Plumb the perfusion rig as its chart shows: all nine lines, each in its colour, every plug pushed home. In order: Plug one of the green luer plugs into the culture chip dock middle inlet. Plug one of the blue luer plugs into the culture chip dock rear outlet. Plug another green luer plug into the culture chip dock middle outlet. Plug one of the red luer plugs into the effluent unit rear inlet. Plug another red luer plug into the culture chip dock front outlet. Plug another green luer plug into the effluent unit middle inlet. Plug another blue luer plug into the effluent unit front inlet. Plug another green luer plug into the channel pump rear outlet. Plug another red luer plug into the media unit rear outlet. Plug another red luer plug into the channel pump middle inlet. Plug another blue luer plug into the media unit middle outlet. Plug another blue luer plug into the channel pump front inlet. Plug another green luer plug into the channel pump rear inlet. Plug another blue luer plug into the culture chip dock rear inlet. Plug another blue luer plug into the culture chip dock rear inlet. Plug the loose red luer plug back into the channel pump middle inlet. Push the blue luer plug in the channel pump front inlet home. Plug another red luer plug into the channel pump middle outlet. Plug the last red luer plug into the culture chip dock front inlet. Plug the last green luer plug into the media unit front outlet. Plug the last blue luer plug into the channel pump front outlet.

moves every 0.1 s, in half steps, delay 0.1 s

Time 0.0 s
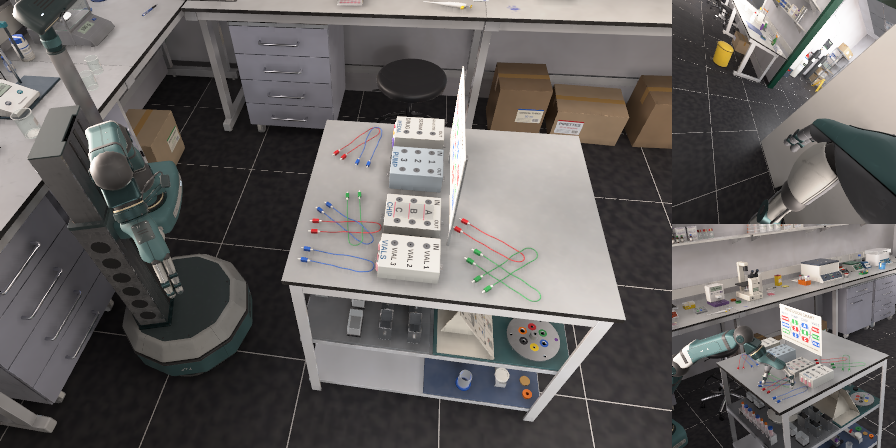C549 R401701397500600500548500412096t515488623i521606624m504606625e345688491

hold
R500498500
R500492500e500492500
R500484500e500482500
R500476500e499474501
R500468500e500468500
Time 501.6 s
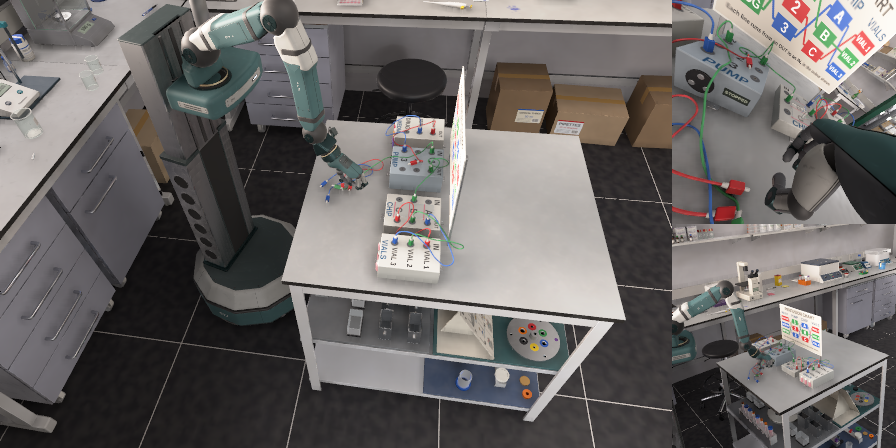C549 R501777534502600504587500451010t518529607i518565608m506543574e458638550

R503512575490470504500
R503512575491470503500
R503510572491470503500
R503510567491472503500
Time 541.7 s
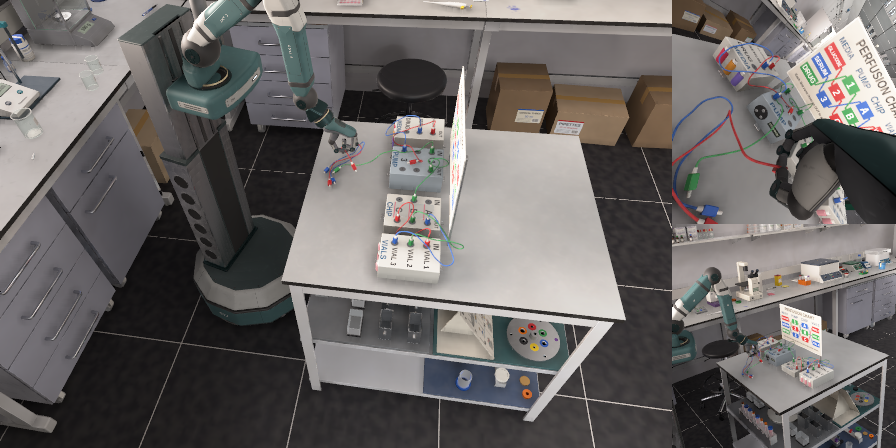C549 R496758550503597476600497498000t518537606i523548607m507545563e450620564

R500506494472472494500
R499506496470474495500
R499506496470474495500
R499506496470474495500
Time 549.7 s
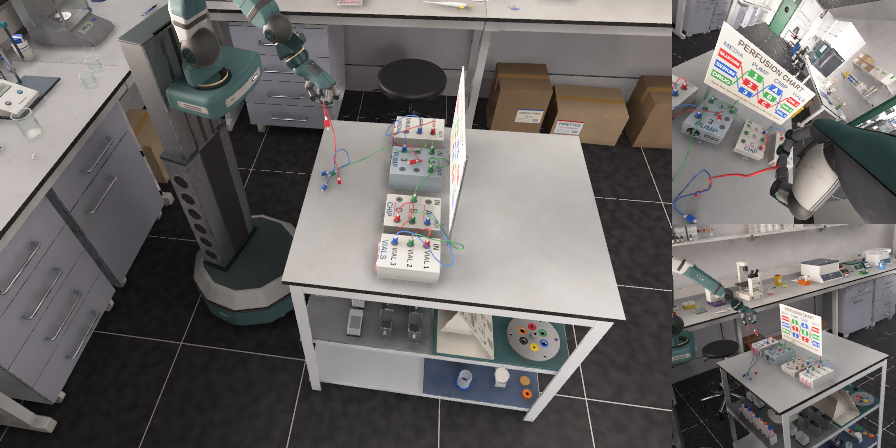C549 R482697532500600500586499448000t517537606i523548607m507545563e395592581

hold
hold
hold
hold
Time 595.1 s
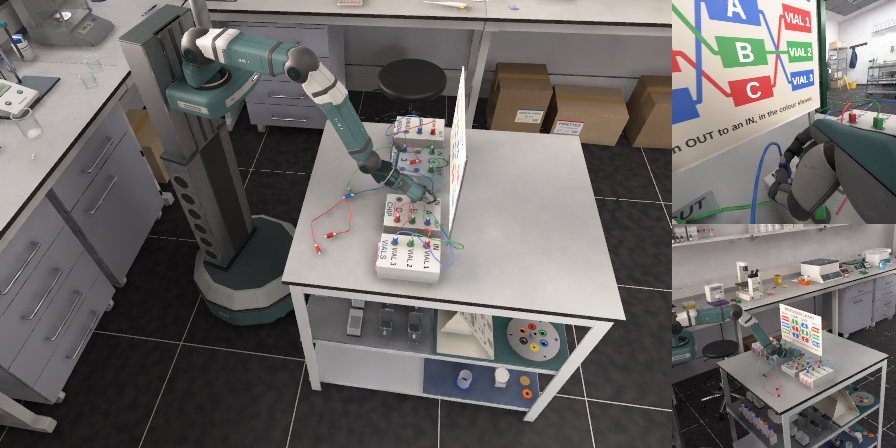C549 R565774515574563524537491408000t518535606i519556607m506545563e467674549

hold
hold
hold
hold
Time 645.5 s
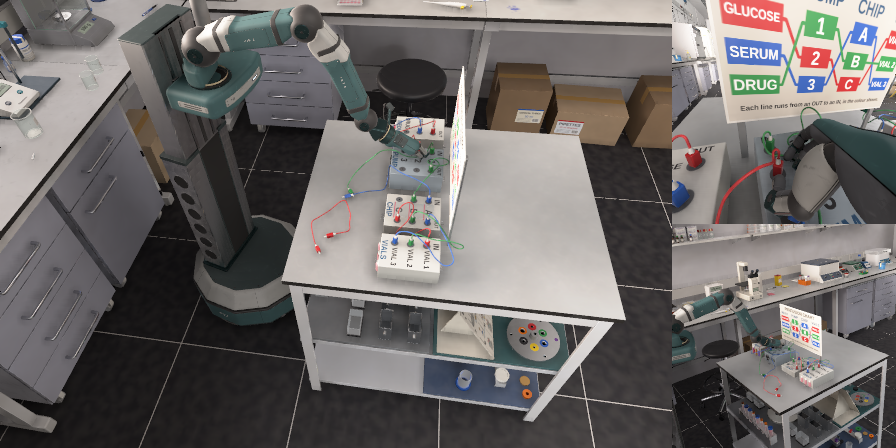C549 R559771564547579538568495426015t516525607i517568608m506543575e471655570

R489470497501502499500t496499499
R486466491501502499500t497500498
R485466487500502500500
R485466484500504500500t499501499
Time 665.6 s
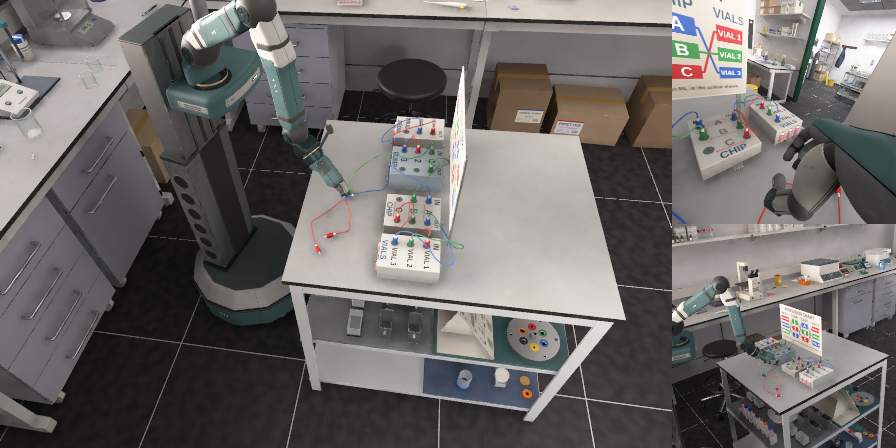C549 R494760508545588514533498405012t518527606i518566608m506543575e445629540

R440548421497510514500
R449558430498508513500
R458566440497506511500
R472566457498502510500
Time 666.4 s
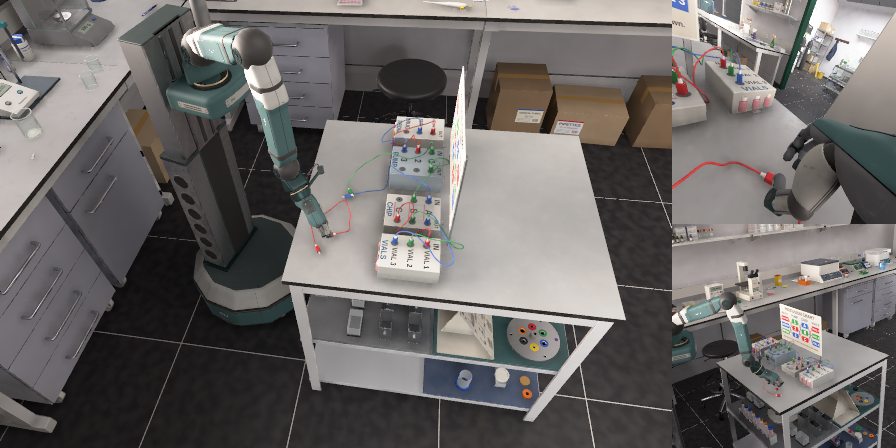C549 R481782489533594509527500404012t518527606i518566608m506543575e441646523

hold
hold
hold
R503508500
R507516502500498500500
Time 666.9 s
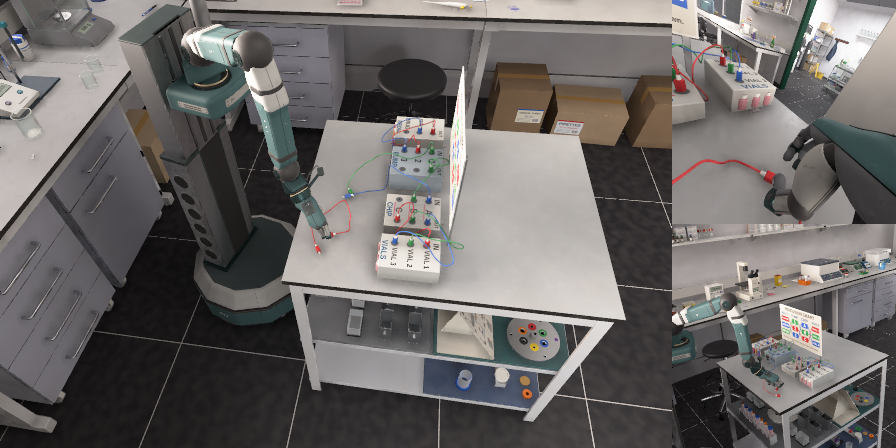C549 R480783488533594509527500404012t518527606i518566608m506543575e441648523

R510524504
R510528504500498500500
R508528503500498500500
R506522500
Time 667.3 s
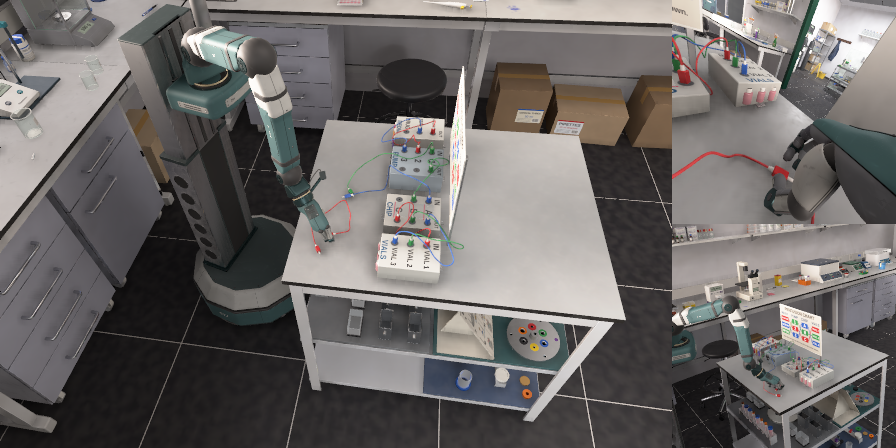C549 R482788489533594510528500404012t518527606i518566608m506543575e443652522

R501516501
R500510500
R500506500
hold
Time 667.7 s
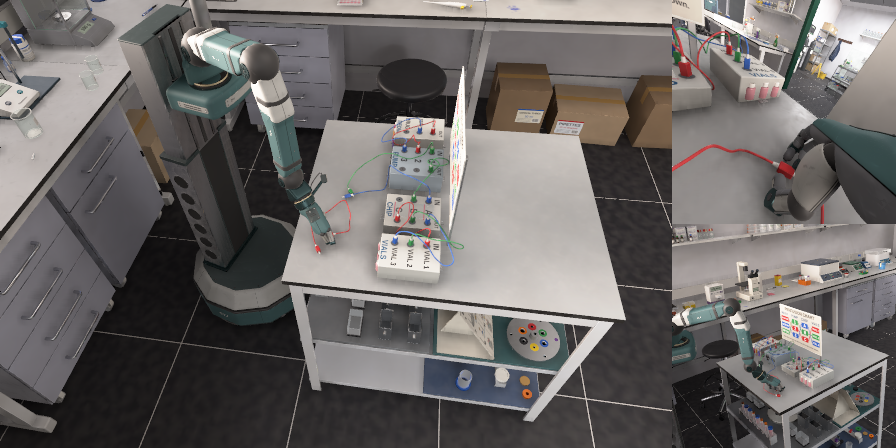C549 R483791489533594510529500404012t518527606i518566608m506543574e444656522

Rm501500500
Rt500504500i500495500
hold
Rt500504500i501495500
Ri501495500
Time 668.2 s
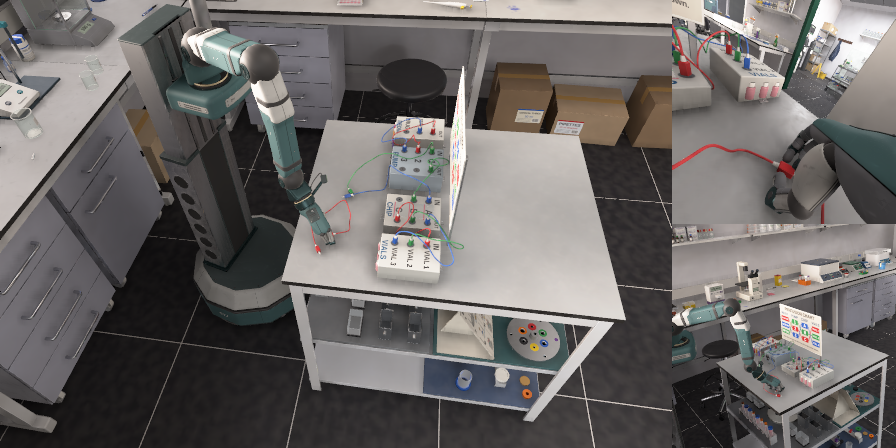C549 R483791489533594510529500404008t518530606i518563608m507543574e444656522

Rt500502500i501495500
Rt500502500i500495500
Rt500503500i500497500
Rt500500499i500499499m500500499
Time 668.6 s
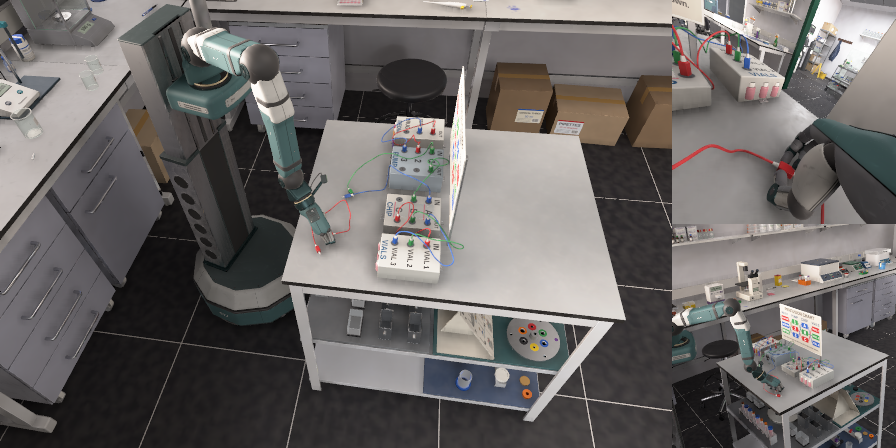C549 R483791489533594510529500404002t518533606i518557608m507543574e444656522

Rm500500498
Rm500500497
Rt500501500i500498499
hold
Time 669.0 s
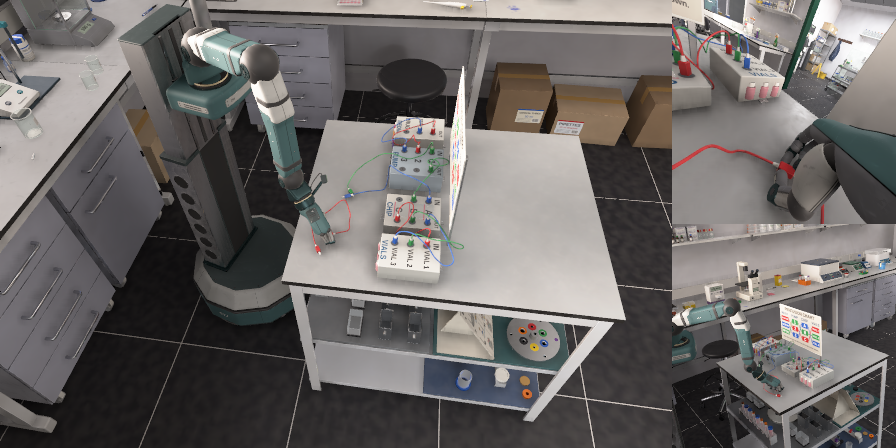C549 R483791489533594510529500404003t518533606i518557608m507543572e444656522

hold
R500500500498494507500
R500500500497486511500
R503500500493480515500
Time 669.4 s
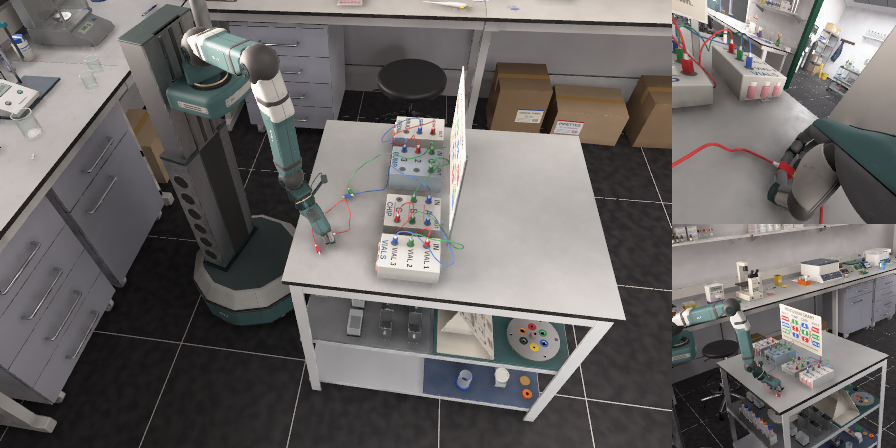C549 R483791489530595510532500405002t518533606i518557608m507543571e444656522

R503500500491474520500
R503500500490470521500
R503500500490470521500
R503500500488470520500
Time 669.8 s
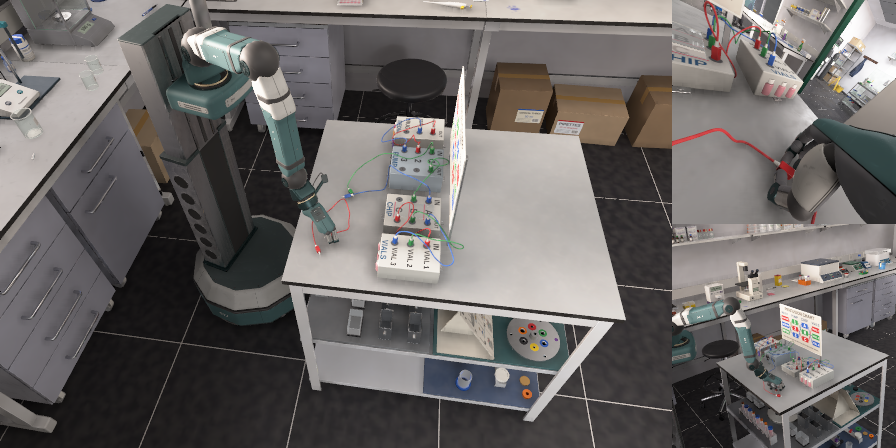C549 R482791489515599508549500413002t518533606i518557608m507543571e444654523

R501500501487470518500
R501500501487470518500
R503500500486470517500
R503500500486470517500
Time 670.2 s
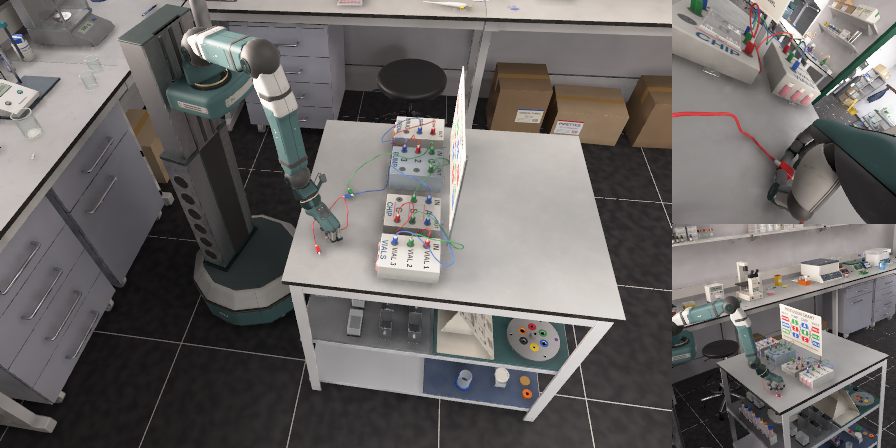C549 R482791489501600501567500425002t518533606i519557607m507543571e445653523

R501502501484468515500
R501502501483470514500
R501502501483470514500
R501502501481470513500
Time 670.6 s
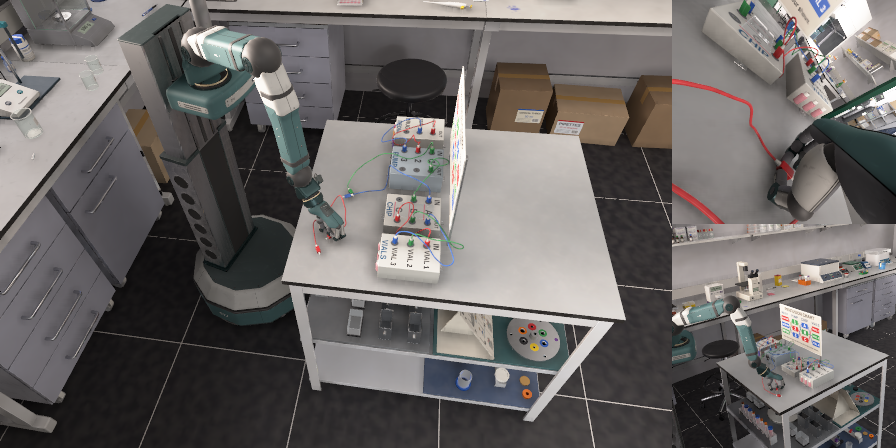C549 R482791488491599488582500442002t518533606i519557607m507543571e446653524

R500502503480470511500
R500502503479470510500
R500502503477470511500
R500502503476472510500
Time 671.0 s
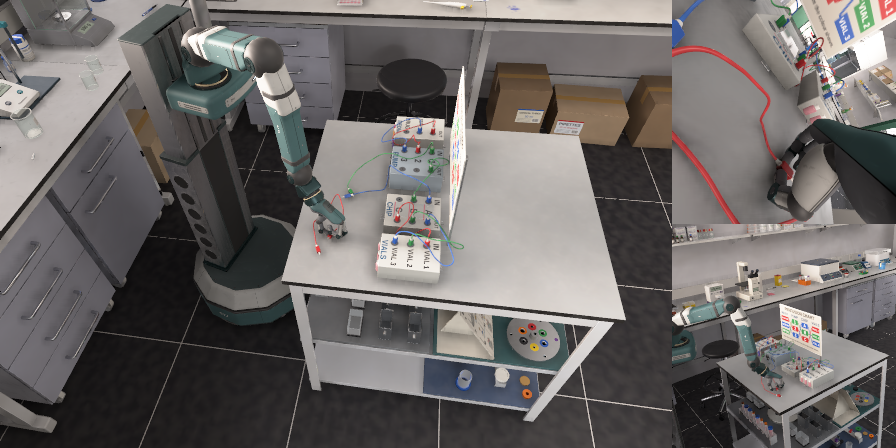C549 R482791488488594468593500464002t518533606i519557607m507543571e447654525

R500504503476474510500
R499504501474474508500
R499504501473474507500
R499504501472476505500
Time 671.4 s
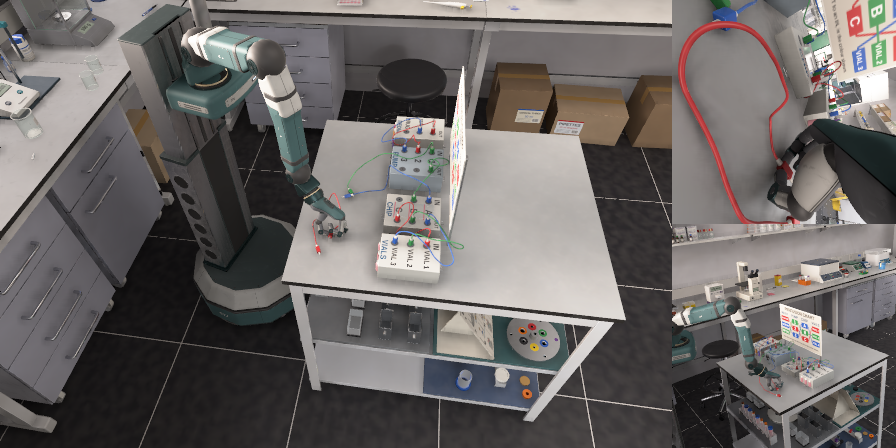C549 R483790488490587452598500480002t518533606i519557607m507543571e448655526

R499504501470478504500
R499504501469478502500
R499504504469480502500
R499504501473484501500
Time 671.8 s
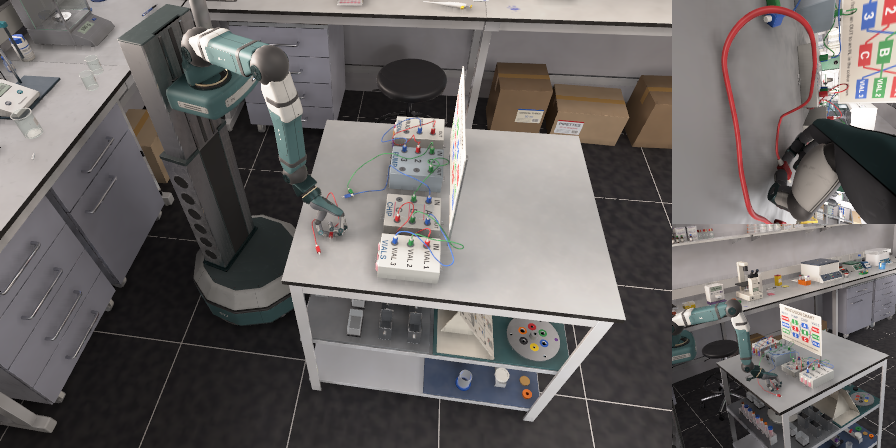C549 R483790487497574433600500496002t518533606i519557607m507543571e450660526

R499504501480490500500
hold
R497504500497498500500
hold
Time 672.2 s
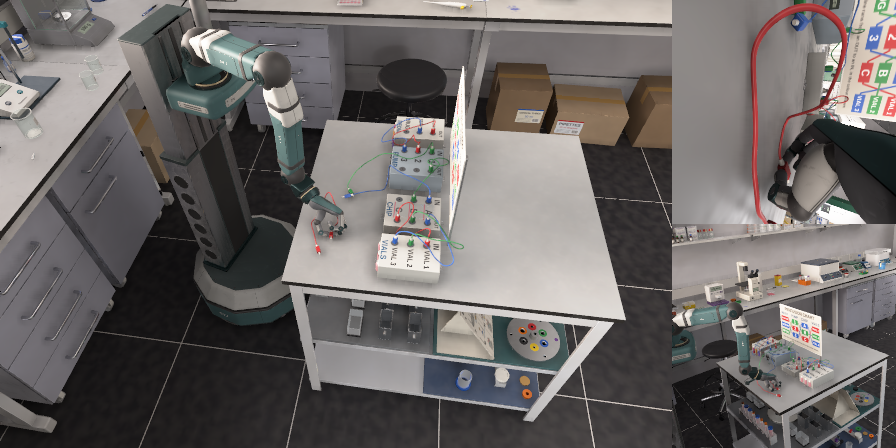C549 R483790487502566425600500502002t517533606i519557607m507543571e451664526

hold
Rt500502499i500497500m500500499
R500502500t501508496i501493497m500500498
R500494500501502499500t502513493i503487494m500500497
R501480501504504496500t502516491i503485491m500500497
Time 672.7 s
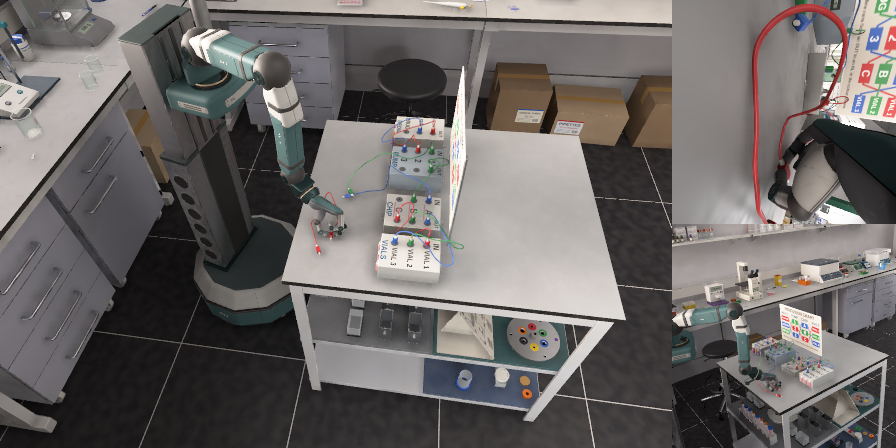C549 R483790487502566425600501503001t517534606i518557608m507543570e451664526

R507460504507508490500t502515491i503486491m500500497
R513444507513510485500t501512493i502489494m500500497
R518440513519514479500t501510494i502490495m500500497
R524442516522516476500m500500497
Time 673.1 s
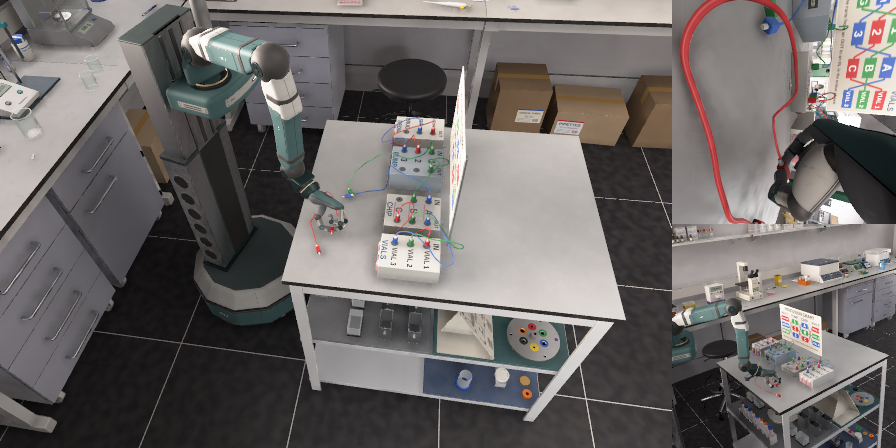C549 R484782488503570428600494498001t518534607i518556608m507544566e450656527

R531446520523514475500m500501498
R536450526524514473500
R539454529526514475500
R543458530526512475500t501511494i500490494m500501499
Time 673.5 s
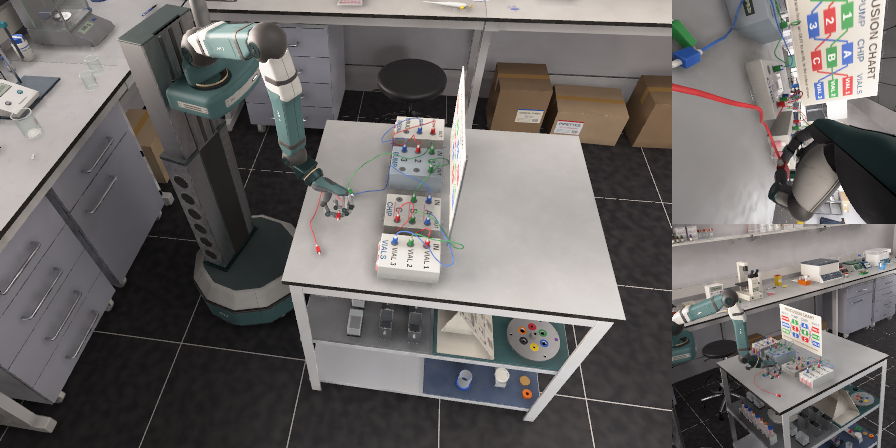C549 R491771493509580440596478485001t517534606i521556608m507544563e450646532

R546464533526510475500i500489494
R549470536526510475500t502512493i501488493
R550472537529510475500t502514492i502486492
R550476537529510475500t503516490i504485490
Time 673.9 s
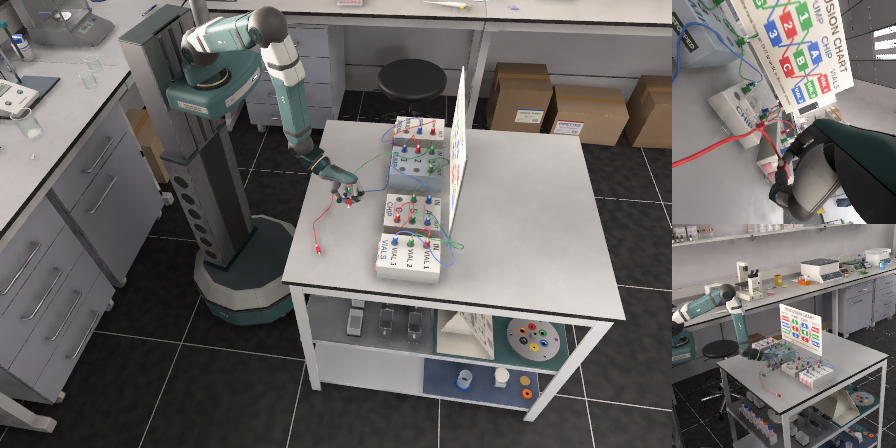C549 R500764500520587455589465472002t517534607i518556609m507545563e451640538

R552478536529510475500t503517489i504483489
R552482539529508478500
R552486539529508478500
R552488539530508476500
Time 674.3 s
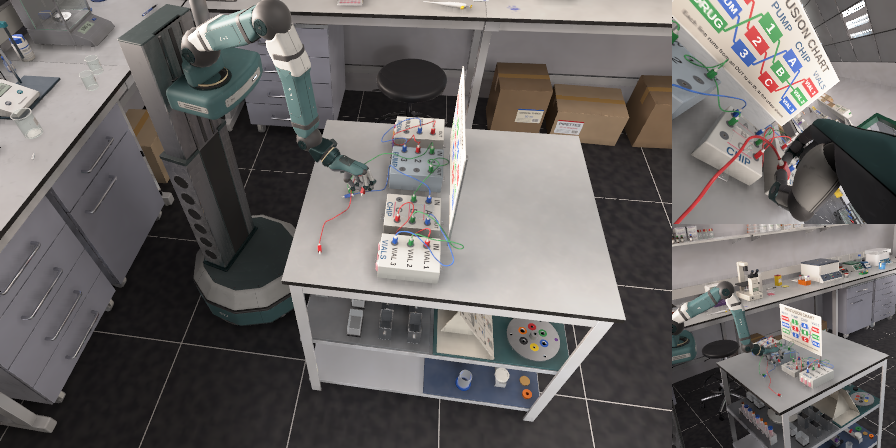C549 R511759509532590472580458457002t517534607i518556609m507545563e453637543

R552490539530508476500
R552492539530508479500
R553494540531508481500
R552496539533508479500
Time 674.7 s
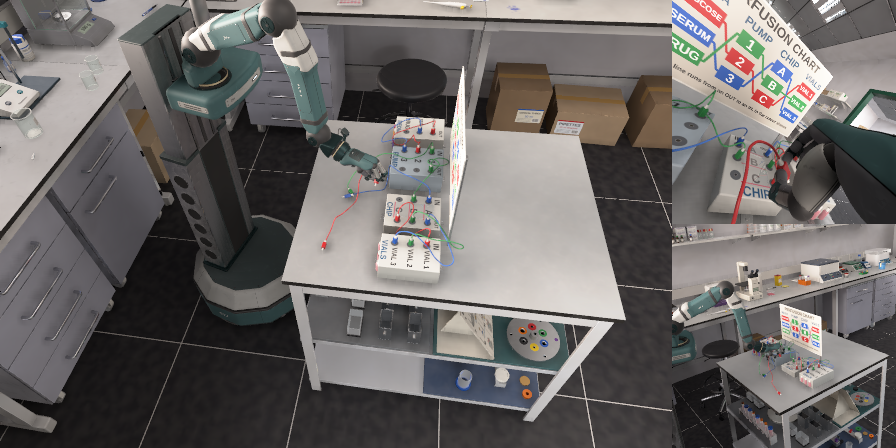C549 R523757517545588489570457443002t517534607i518556609m507545563e457638547

R553496540533508479500
R552500539531508481500
R552502539531508481500
R552504539533508482500
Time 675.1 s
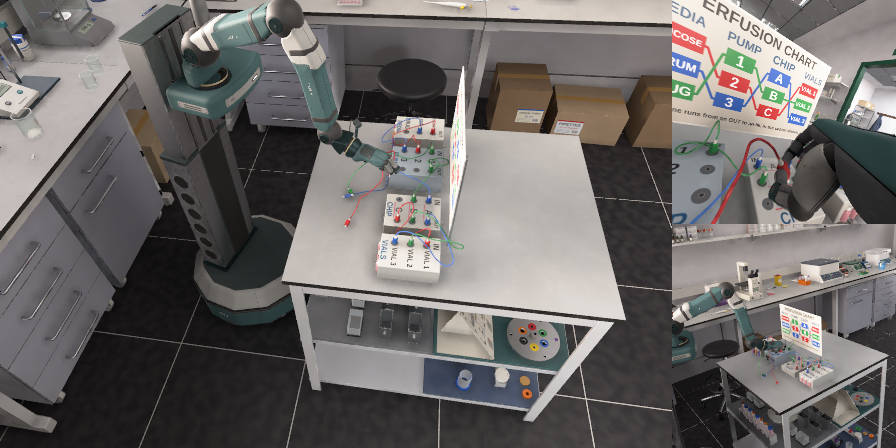C549 R534756526557582506561463430002t517534607i518556609m507545563e460641552

R552508539534508483500
R552512539534508483500
R550516537534508483500
R549518536531506483500
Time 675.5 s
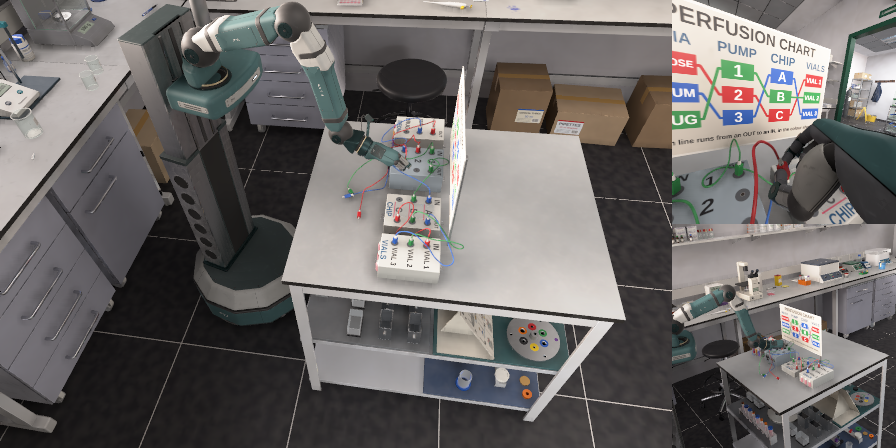C549 R545758534567571521552474419002t517534607i518556609m507545563e465647556

R542526532528506486500
R535530527526504489500
R524526519517504492500
R513518510
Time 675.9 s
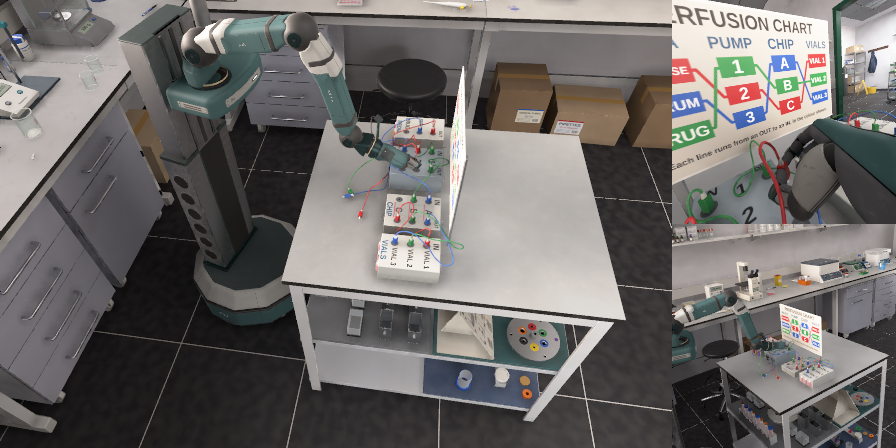C549 R555762542575558531546488412002t518534607i518556609m507545563e469656559

R506510503503500500500
hold
R500500500500500500500
hold
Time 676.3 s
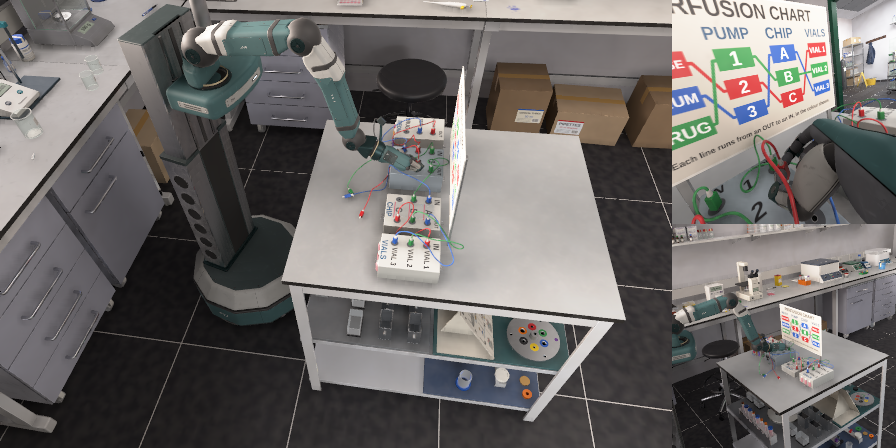C549 R557765543576556533546491412002t518534607i518556609m507545563e470659560

hold
R500508500
R500516500503502500500
R500516500
R500512500
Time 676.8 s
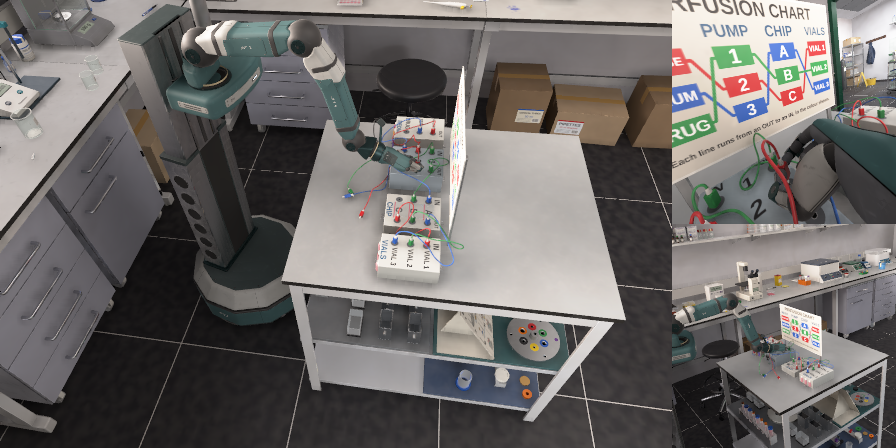C549 R557766543576556533545491411002t518534607i518556609m507545563e470661560

R500506500
R499504501
R499504504
R498504507500500500500
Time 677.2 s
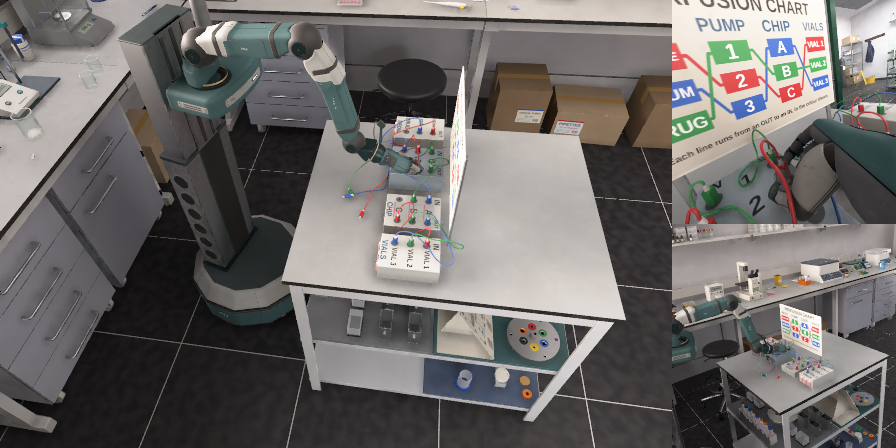C549 R557768543576555534545491411002t518534607i518556609m507545563e470662560

R496504504
R493504498
R494504494
R499504493501502501500
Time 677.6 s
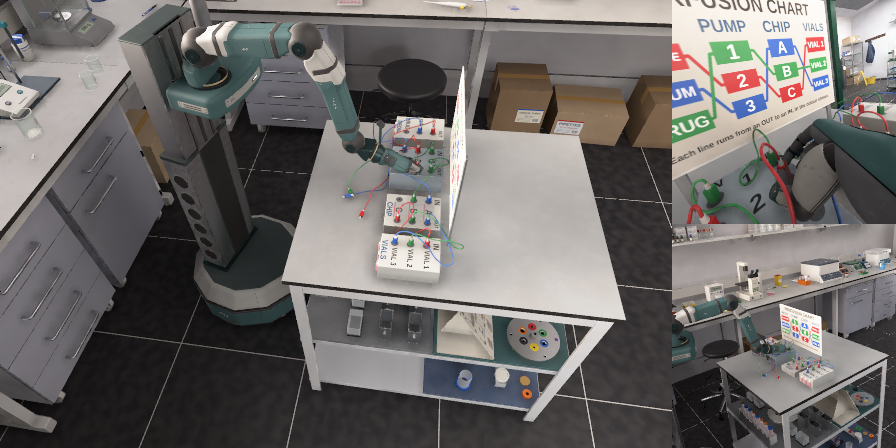C549 R556768544576555534545491411002t517534606i518557609m507545563e470662560

R504504496
R507504499
R503506503
R499506504500500500500
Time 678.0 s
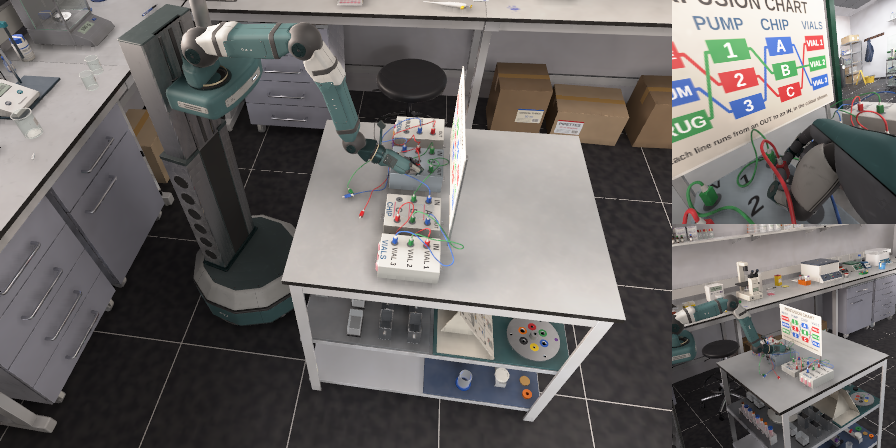C549 R557768543576555534545492411002t519534607i518556609m507545563e470663560

R496508504
R493512501
hold
hold
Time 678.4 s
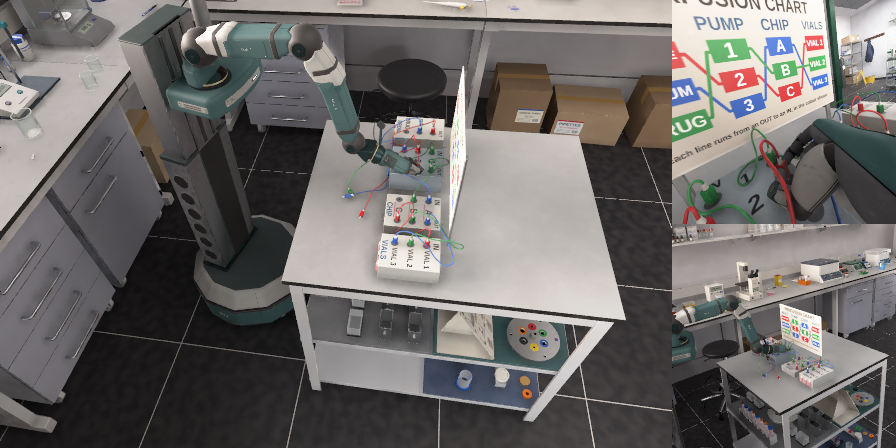C549 R556768543577555533545492411002t519534606i518556609m507545563e470663560

Rt500517490i504483488
hold
hold
R497512500
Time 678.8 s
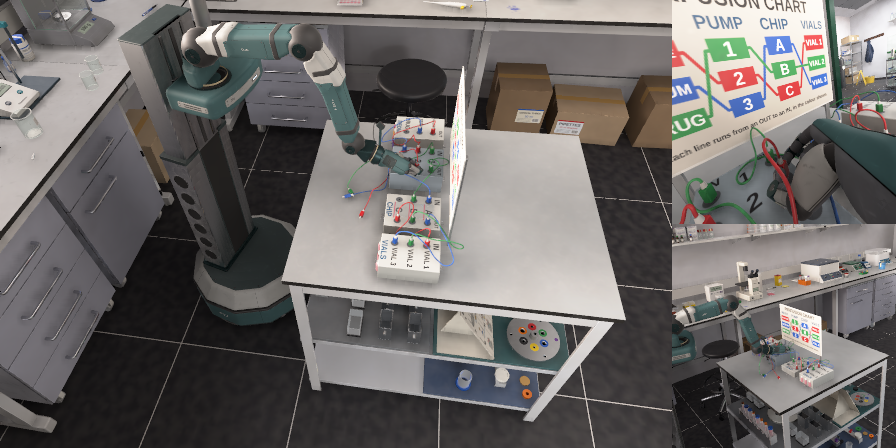C549 R556769543576555533545492411002t520534606i518556609m507545563e470663560

R497516500
R496518501
R497522503
R497522503
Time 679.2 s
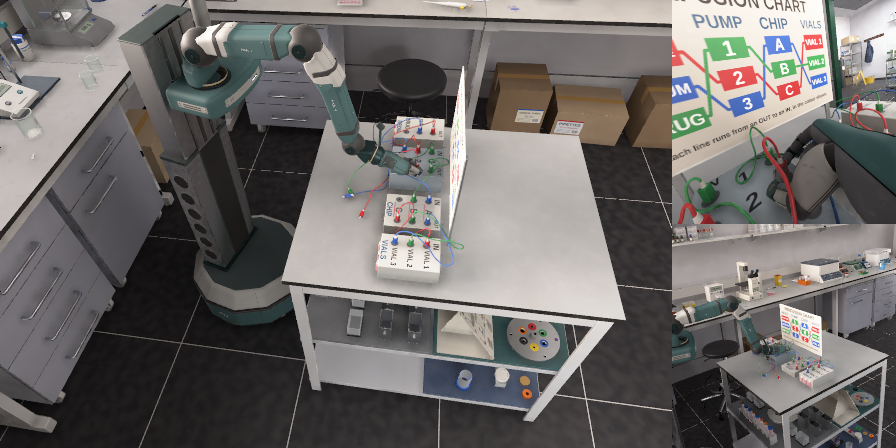C549 R556770543577555533545491411002t520534606i518557609m507545563e471665559

R497516503
R497516503
hold
R496512501
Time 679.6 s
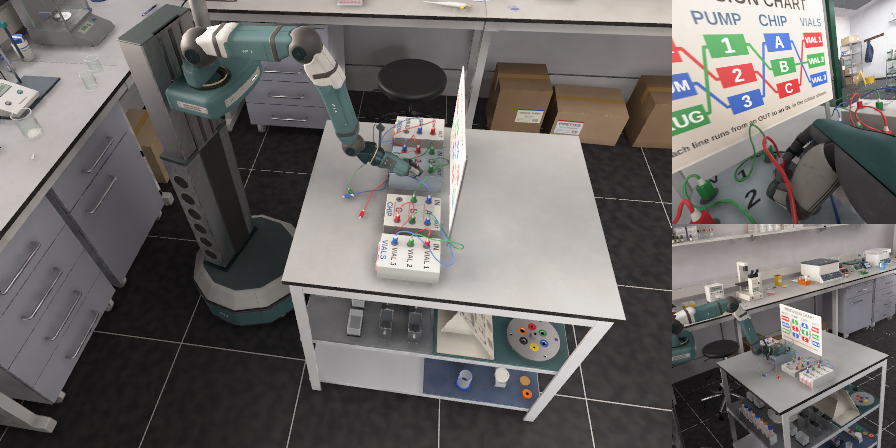C549 R556770543577555533545491411002t520534606i518557608m507545563e471665559

R496506501
hold
hold
hold
R496510501
